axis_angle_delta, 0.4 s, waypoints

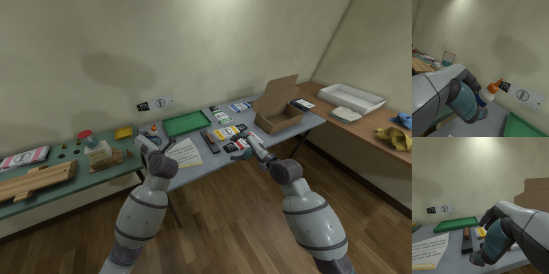R 664 -203 105, 46 61 -64, 88 -20 44, 74, tips 21 10 154, 30 105 155, 6 105 155. L 762 208 135, 88 -1 -47, -20 -92 -34, 36, tips 22 -29 153, 29 -84 155, 7 -86 155. Camera 222 -10 624, 72 -8 -69, -11 -99 0

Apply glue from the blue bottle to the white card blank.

right position: 0.0 0.0 0.0; thumb: 0.0 -0.1 0.0; index: 0.0 0.1 0.0; middle: 0.0 0.0 0.0
left position: 1.1 2.9 -3.2; rotation: -0.91 -0.27 0.31 21.6; gripper: 2.1; thumb: 0.1 -1.2 -0.2; index: 0.1 0.7 -0.1; middle: 0.0 0.4 -0.1
